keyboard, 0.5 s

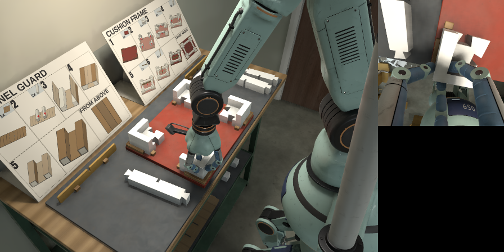R 25 704 561, -3 100 0, 75 2 66, 22, tips 0 -18 146, 17 10 146, -16 10 146. Base. Camera 782, -1 70 71, 100 1 0

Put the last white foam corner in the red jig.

> a4 r22 s1 z37 thumb 0 -27 2 index 26 15 3 middle -24 14 2
